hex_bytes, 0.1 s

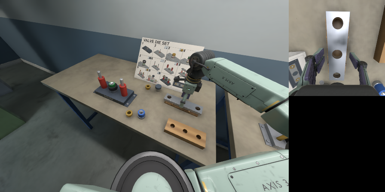R 229 422 374, 0 100 0, -51 0 -86, 74. Base. Head 10 46. Camera 470, 0 72 70, 100 0 0

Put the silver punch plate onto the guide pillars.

8018048308008008007BA800800800800800
